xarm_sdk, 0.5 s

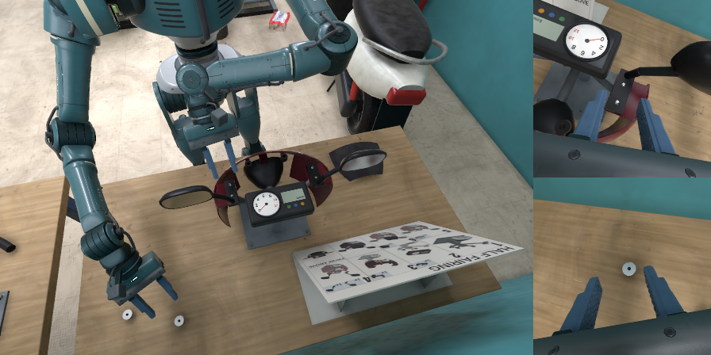R 614 -337 98, 67 17 -73, 24 -97 0, 50. L 428 -82 258, 64 -3 -77, -5 -100 0, 36. Base. Camera 746 -128 786, -43 21 -88, 43 90 1
right.set_servo_cartesian([613.8, -337.2, 98.0, -179.8, -43.4, 13.7])
right.set_gripper_position(385)
left.set_servo_cartesian([428.2, -82.1, 257.9, 179.8, -39.6, -2.7])
left.set_gripper_position(279)
base.move(0.0, 0.0, 0.0)

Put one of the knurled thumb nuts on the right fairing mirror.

right.set_servo_cartesian([628.1, -337.9, 50.6, -180.2, -45.3, 11.4])
base.move(0.1, 0.2, 0.0)
